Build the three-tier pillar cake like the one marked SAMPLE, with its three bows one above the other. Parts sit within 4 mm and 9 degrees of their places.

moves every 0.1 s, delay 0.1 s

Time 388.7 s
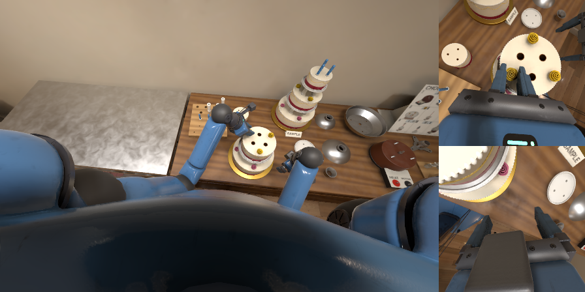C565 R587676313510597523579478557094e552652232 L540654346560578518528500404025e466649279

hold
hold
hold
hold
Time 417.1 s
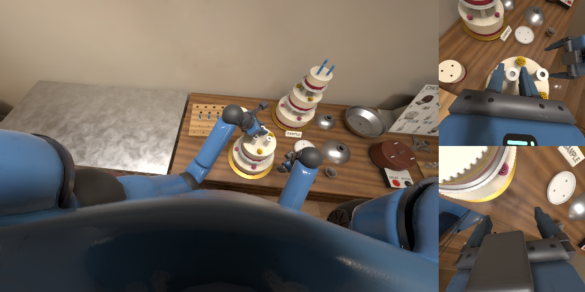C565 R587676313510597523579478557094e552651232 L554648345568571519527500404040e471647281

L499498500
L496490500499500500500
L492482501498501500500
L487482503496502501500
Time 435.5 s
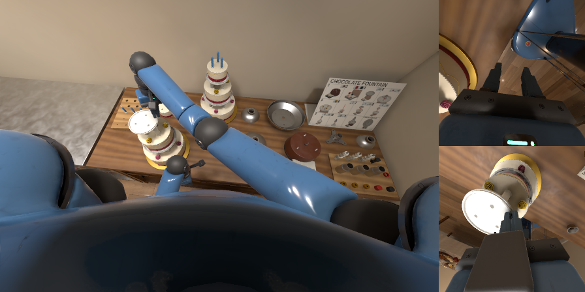C565 R432639357482598488584522549005e499595307 L464691296500600500528500404043e439645221

R502510500
R500506499
hold
R500500500
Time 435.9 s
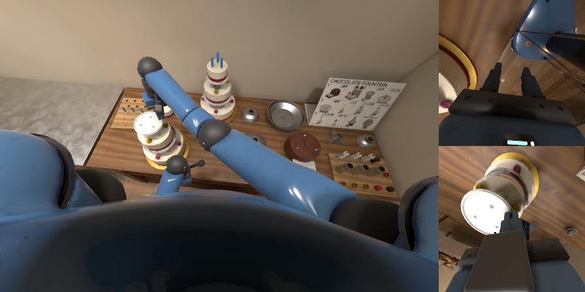C565 R434642357481598488584522549004e500596307 L464691296500600500528500404043e439645221

hold
R500500500500500500522
hold
hold
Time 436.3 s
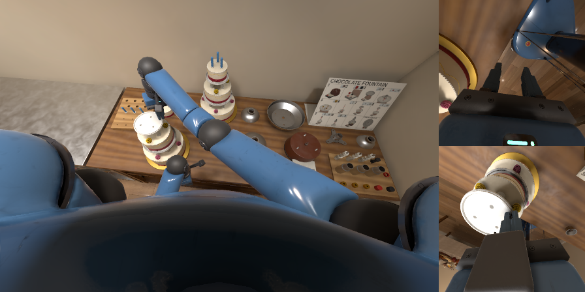C565 R434642357481598488584522549004e499596307 L464691296500600500528500404043e439645221

hold
hold
hold
R500497500 L500500502
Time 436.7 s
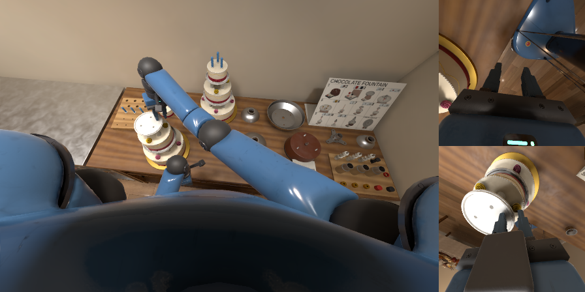C565 R434643357481598488584522549026e500596307 L464691296500600500528500404043e439645221

R500486500500499500500 L500500513501501500500
R502474503501497501540 L500499527501501500540
R510469516507491502540 L499499540501502500540
R519472528513484502540 L499500548502503501540
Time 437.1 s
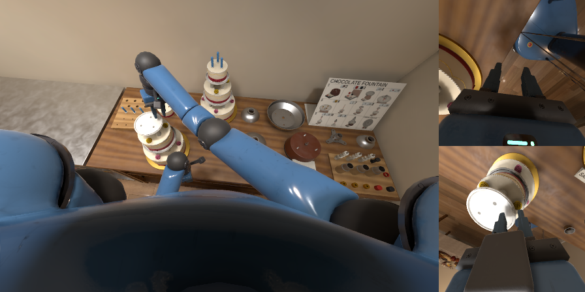C565 R434635359481598489582522553026e500594309 L464691304500600501526501404043e444649231

R530485534516479501540 L499500552502503501540
R539499533517478501540 L499500553502503500540
R545507526514482500540 L499499553502503500540
R548509518511486499533 L498498552503503501540
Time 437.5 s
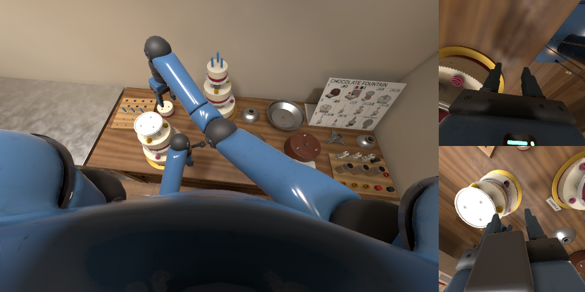C565 R448630372479598507562508578068e509604310 L463691327500600503522503402043e450653251

R550510512509489499500 L496495551503503501540
R551511509508491499500 L494491550503504501540
R550512508507492499500 L491486549504506501526
R550512508506493498500 L488481547506507501500
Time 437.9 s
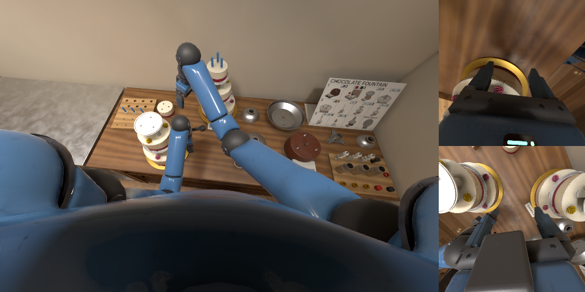C565 R470635378478596517548496588094e522618308 L460688349499600507516507402083e452652271

R551511508506493498500 L485476543506508502500
R551511508506492498500 L482471540506509502500
R550511507506492498500 L480467536507509502500
R548511507506493498500 L479465533507509503500
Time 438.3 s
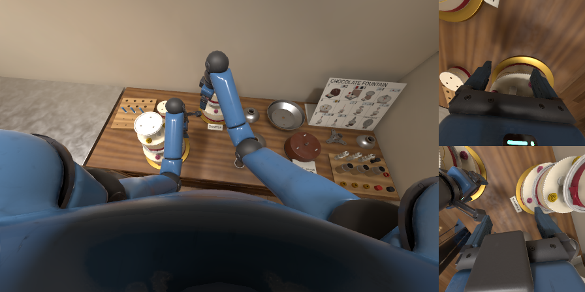C565 R493640382478595523537486592094e534627305 L453677368498599516503516401090e451648286

R539509506505495499500 L479464532507509503500
R528506504504496499500 L478464532507510503500
R515503502 L478464533507510504500
L478465533507509504500
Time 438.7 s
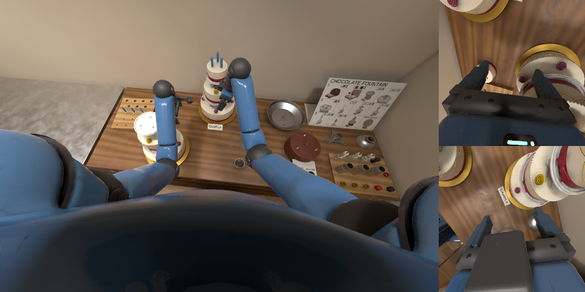C565 R508643384477593528530479593094e541631303 L443661383497596527487526404094e448642299

L477464532507509504500
L478464532507509504500
L478464532507509504500
L478464532506509505500
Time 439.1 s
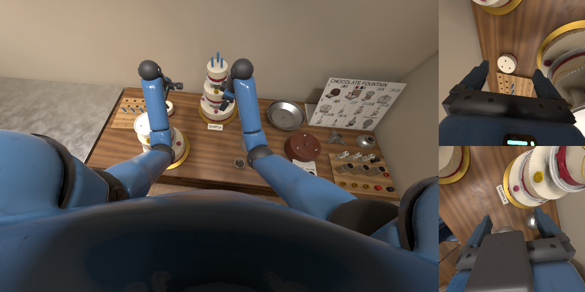C565 R508643384477593528530479593094e541631303 L434645397496593537473534410094e444634311

L479463531506509505500
L480465530507509505500
L483471525506507504500
L487479518504505503500
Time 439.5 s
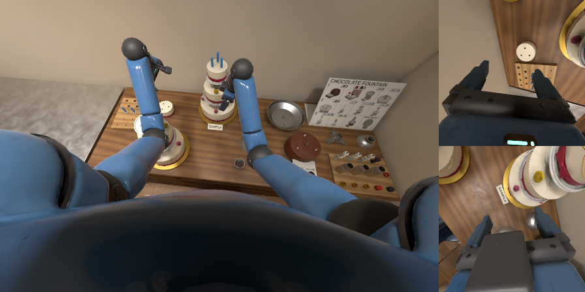C565 R508643384477593528530479593094e541631303 L425632409495589545460539417094e440627319

L493489509
L499496502501501501500
hold
hold
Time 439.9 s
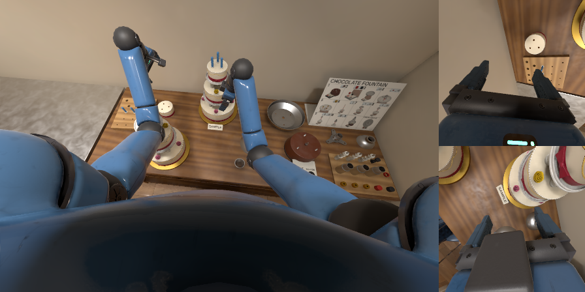C565 R508643384477593528530479593094e541631303 L422626414494587548454541421094e438623323

L500500500
B500505500
B501514500
R499500500 B503525500
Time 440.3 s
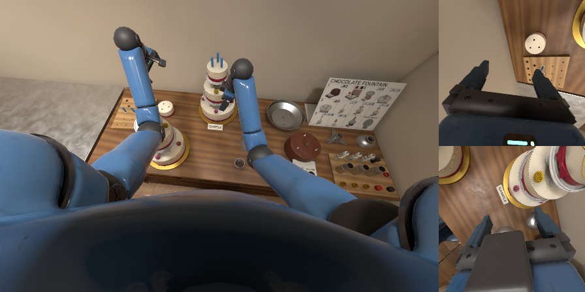C565 R508643384477593528530479593094e539631303 L421626414494587548454541421094e435623323

B504534500
B505543501
B505550501
B506555501
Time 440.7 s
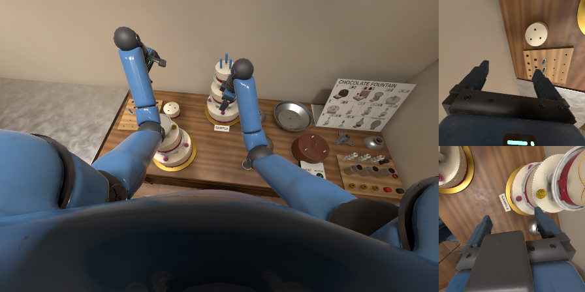C565 R508643384477593528530479593094e538631303 L422626414494587548454541421094e434623324

B506557500
B507559500
B507559500
B506558501
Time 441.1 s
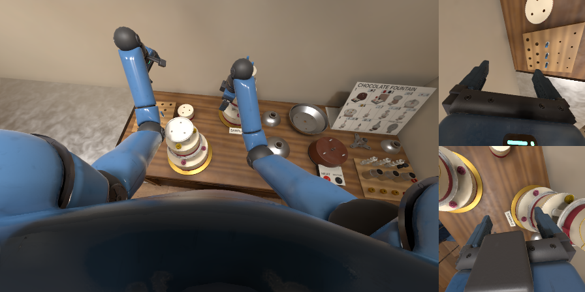C565 R508643384477593528530479593094e538631304 L422626414494587548454541421094e434623324

B506554501
B505549500
B505542500
R503499499 B504534500
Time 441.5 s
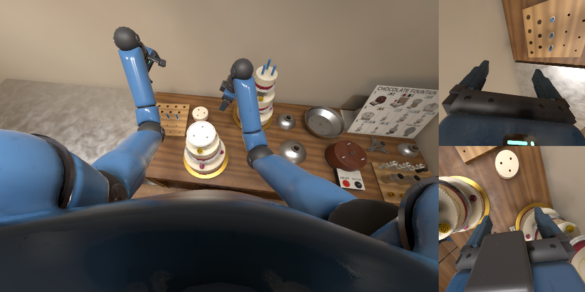C565 R509643384478593528530479593094e542631303 L422626414494587548454541421094e439623323

B503524501
B501514500
B500506500
hold
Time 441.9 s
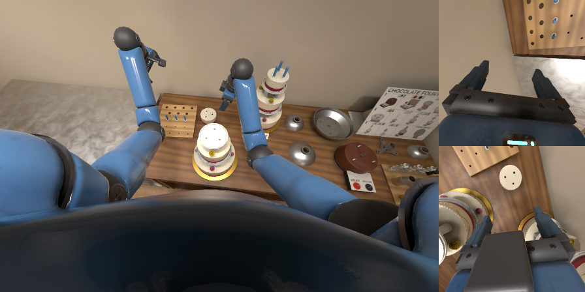C565 R509643384478593528530479593094e542631302 L422627414494587548454541421094e439623323

hold
hold
hold
hold
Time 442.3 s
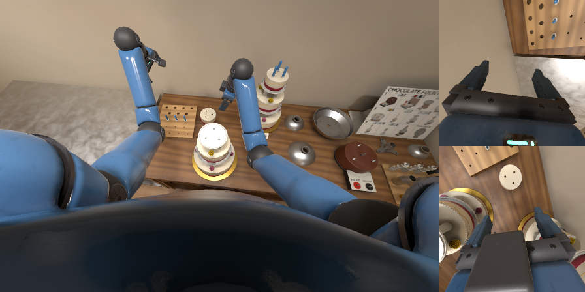C565 R508643384477593528530479593094e541631303 L422626414494587548454541421094e437623323

hold
hold
hold
hold
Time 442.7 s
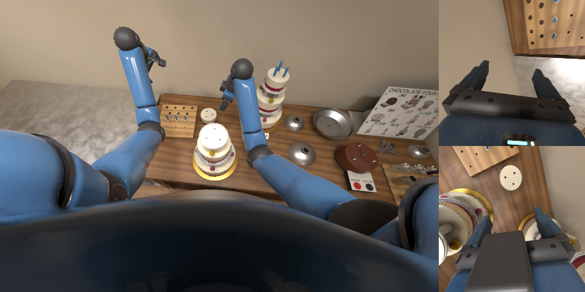C565 R509643384478593528530479593094e541631303 L422626414494587548454541421094e438623323

R500501500 L500501500
R500506500e500506500 L500506500e500506500
R500512500e500513500 L500512500e500513500
R500518500e500519500 L500518500e500519500
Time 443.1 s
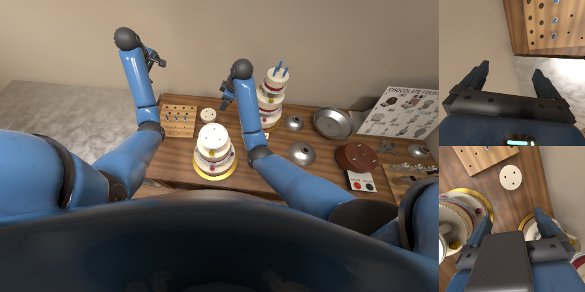C565 R509644384477593528530479593094e541632303 L422626414494587548454541421094e438624323

R500522500e500521499 L500522500e500521499
R500525500e500522498 L500525500e500523498
R500524500e500522498 L500524499e500522498
R500521499e500521499 L500521499e500521499
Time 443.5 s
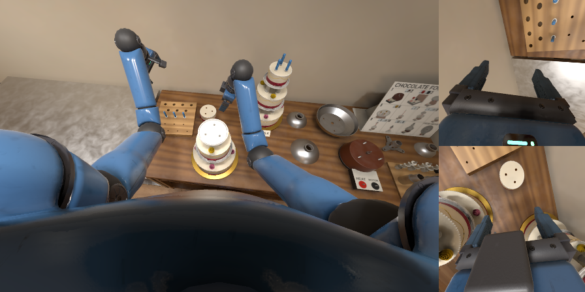C565 R508645384477593528530479593094e541631302 L422628414494587548454541421094e438623322

R500520499e500520500 L500519500e500520500
R500518500e500520501 L500518500e500519501
R500519500e500520501 L500519500e500520501
R500520500e500521500 L500520500e500521500
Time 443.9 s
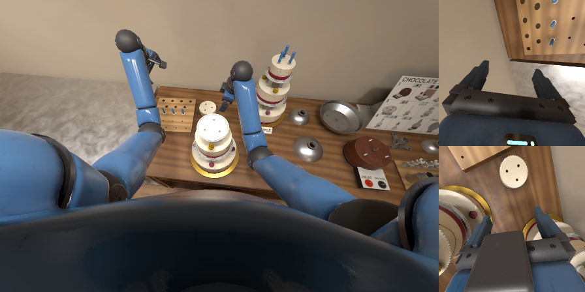C565 R508645384477593528530479593094e541633302 L422628414494587548454541421094e438625322

R500520499e500521500 L500520499e500521500
R500521499e500521500 L500521499e500521500
R500520500e500521500 L500520500e500521500
R500521500e500521500 L500521500e500521500
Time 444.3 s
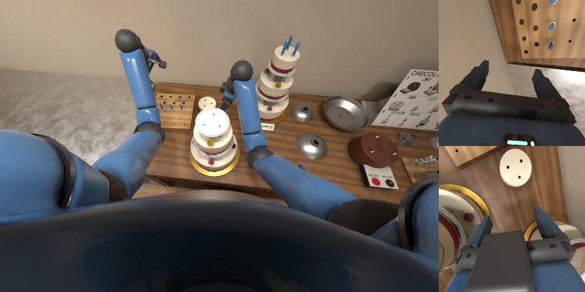C565 R508645384477593528530479593094e541633302 L422628414494587548454541421094e438625322

R500520500e500520500 L500520500e500520500
R500519500e500520500 L500520499e500520500
R500518500e500519501 L500518499e500520501
R500515499e500519502 L500515500e500518502
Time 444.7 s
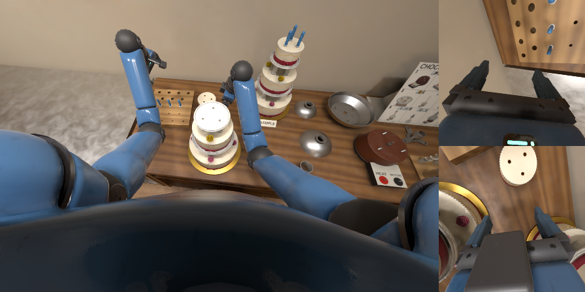C565 R508645384477593528530479593094e541633302 L422628414494587548454541421094e438625322

R500509500e499514502 L500508500e500512503
R500503500
hold
hold
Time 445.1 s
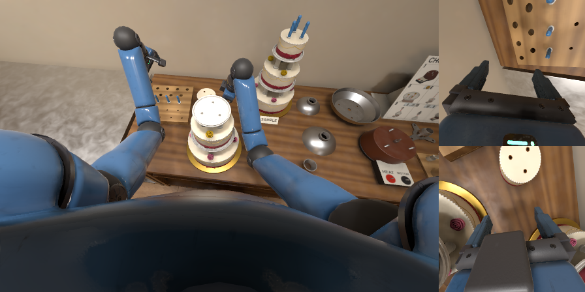C565 R508643384477593528530479593094e541631303 L422626414494587548454541421094e438623323

hold
L500501500
R500500500 L501502500499502501500
R500498500502500500500 L506503500498509503500
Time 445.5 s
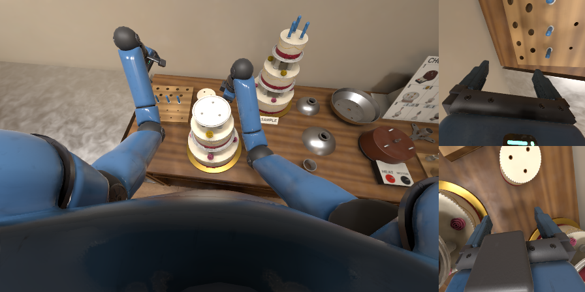C565 R508643384477593528530479593094e541631303 L422626414494587548454541421094e438623323

R500495500503500501500 L511504499496517506500
R500494501504500502500 L515506498494525509500
R500494502505501502500 L518508499493530511500
R499494504504501502500 L519508499493532510500
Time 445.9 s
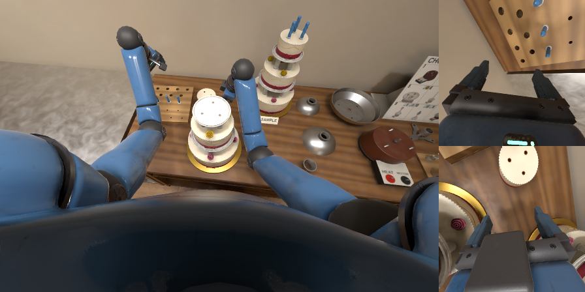C565 R508641385476591533531475592094e542632301 L427628414498590543429529436094e440621325

R497494506503500502500 L520508498493533509500
R495495509500499501500 L520509499494533509500
R494498511497499501500 L519509499494533508500
R493500511496499501500 L519508499495534507500
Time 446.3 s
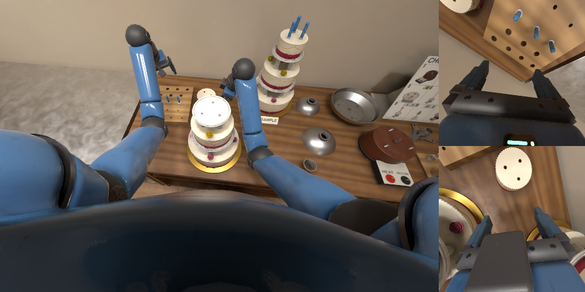C565 R507639388474590534531474591094e541630305 L436632413504594533403512477094e442619327

R494502511495499501500 L519508498496534505500
R494502511494499501500 L519508498496534504500
R494502511494500501500 L519507499497535504500
R493502511494500501500 L519507499498535503500
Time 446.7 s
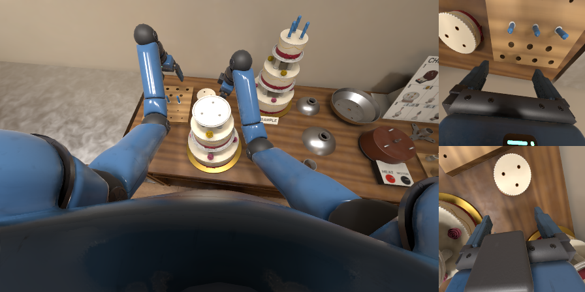C565 R504640393472592526530482594094e540623311 L444636413511597522404505528094e444616330

R494502511494499500500 L519508498498535502500
R494502511495499500500 L519508498498535501500
R494503511495499501500 L519508498499534501500
R494504510495499501500 L520507498500534500500
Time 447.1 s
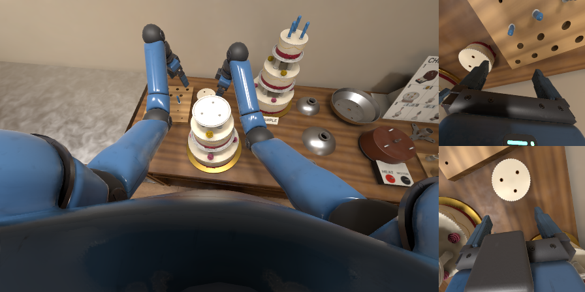C565 R501641397472594519529490595094e538617315 L451639412517598513427504569094e446614331

R495504509495499500500 L519507499501535498500
R496505507496499500500 L519507499501535497500
R497505505497500501500 L519507498501535497500
R498505504498500501500 L519507498502534496500
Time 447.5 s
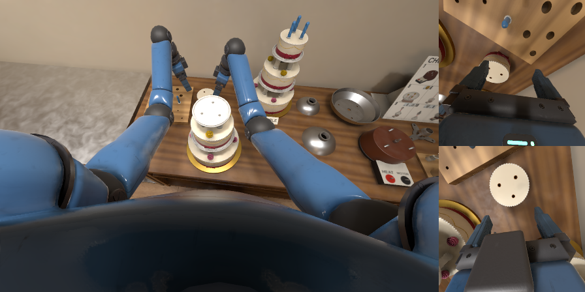C565 R499644402471595510528498596094e537608321 L461643412524597501479504598094e449608335

R499505503499500500500 L518506499503532495500
R499505501499500500500 L515505499502526495500
R499503500 L511504499502519496500
R500501500 L505502499501510498500
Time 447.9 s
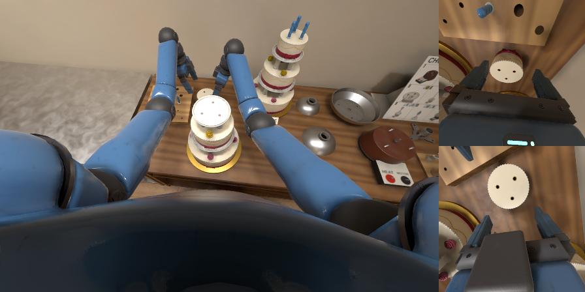C565 R498646403470595508528500596094e537607322 L468646411529595492523501597094e451604337

hold
L500499500
hold
hold
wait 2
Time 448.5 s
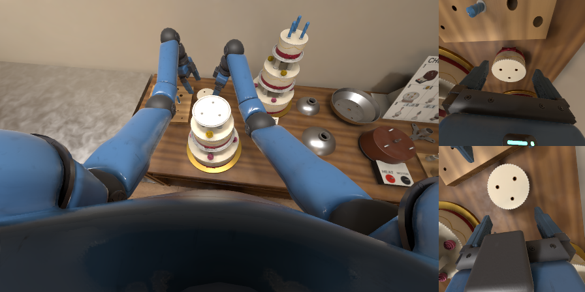C565 R498646403470595508528500596094e537607322 L469646411530595491528500596094e451604338

hold
hold
R499499500 L499499500
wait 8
R500513499500499500478 L499513498500499500478
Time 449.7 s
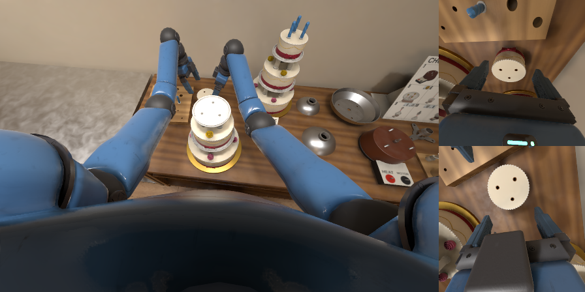C565 R498646403470595508528500596094e537607322 L469646411530595491528500596094e451603338

R500528500500498499500 L499527497
R499539500 L501537498501499500500
R497540501 L503540499
R496533501 L504533498
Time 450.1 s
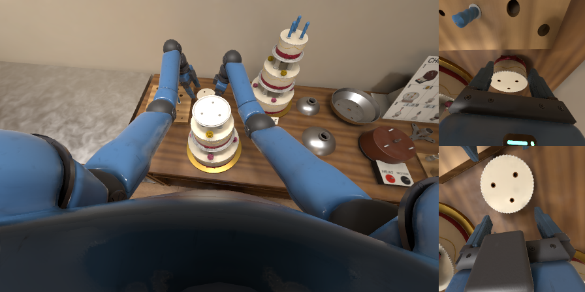C565 R498661403471595507526500597080e537608321 L469661411530595492526500596072e451608335

R496520501 L504520498
R498509500 L502509499500500500500
hold
R500499500
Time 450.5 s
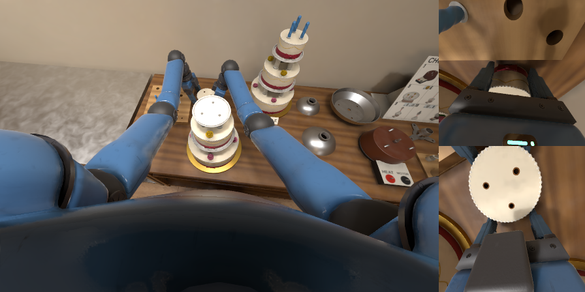C565 R496667403471595508526500597072e536607322 L470667410530595492526500596072e452609335

hold
L501499500
R497500500 L503499499
R495500501 L505499499
R494499502 L506500498
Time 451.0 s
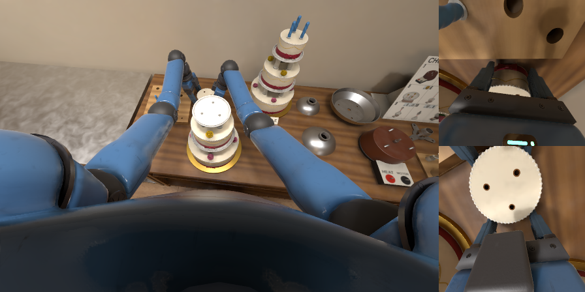C565 R495667404471595508526500596072e535606322 L471666410530595492526500596072e452609335

R494499501 L506500498
R493499501 L507500497
R492497501 L508499497
R492491501 L508492497
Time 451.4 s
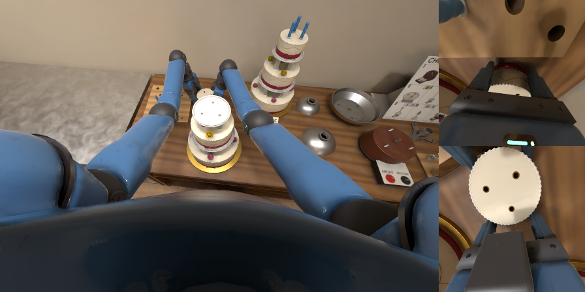C565 R495667404472596507526500596072e535604323 L471666410528596493526500597073e453610334

R492482501501499502500 L508484497499500498500
R493476498501495502500 L509479492500496498500
R494475495501491503500 L509479485500492498500
R495483492501487503500 L509488480499488498500
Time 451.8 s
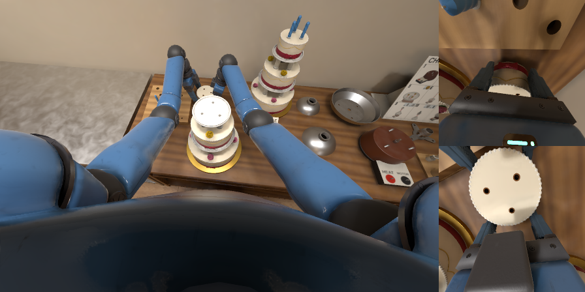C565 R496659403472596505520500598073e535605323 L472658407528596495519499598073e453614331

R495493491501484503500 L510497477499486498500
R495499490500484502500 L510502476499485497500
R495500490500484502500 L511503476500485497500
R495499490500483503500 L511503476500485498500
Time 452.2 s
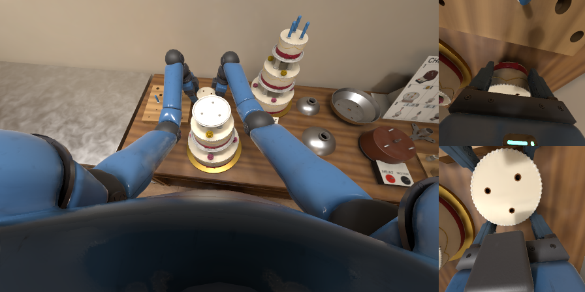C565 R497659399472596499497500600073e536605323 L473658398529596502495499600073e453626321

R495499489500483503500 L511502476500485498500
R494500488500484503500 L511502477500485497500
R493501488500484503500 L511502477500485497500
R493501488499483502500 L511502478500485498500
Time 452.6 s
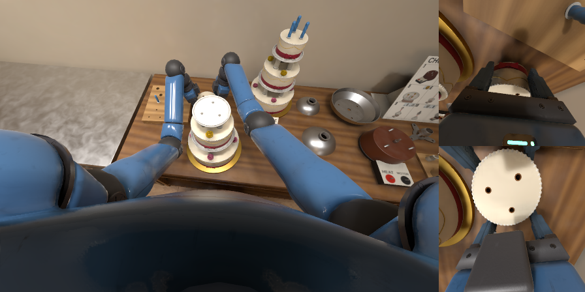C565 R498660395472596492472500596073e536606323 L475659388528596509471499596073e454635310

R493500488499484502500 L511502479500486498500
R493500489499487503500 L511501483501488498500
R493500490499490503500 L510501487501491498500
R493500493499494502500 L508500494
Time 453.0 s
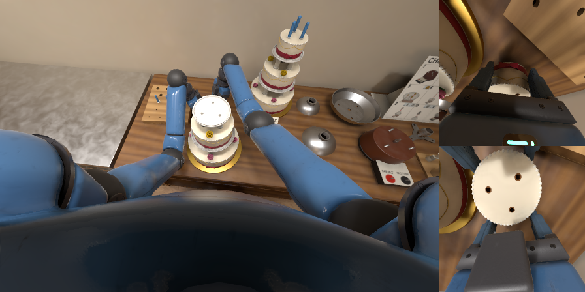C565 R498660391474596486454500589073e535606323 L477660381525596514453500588073e455641302

hold
L506498501501501498500
hold
L506498502
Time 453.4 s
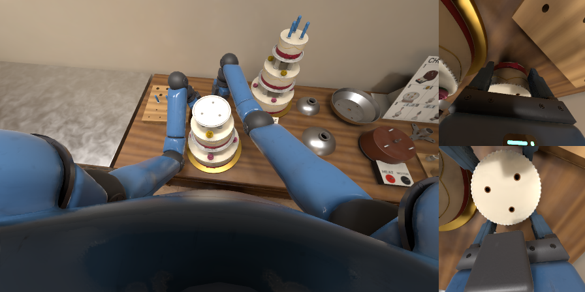C565 R498660391475596486453501588073e535605323 L477660380525596514452500588073e455641301

R493497496 L506496502
R493493496e499496499 L506492502e500494500
R493489496e499491498 L506488502e500489500
R493485496e499486499 L505484502e500485499
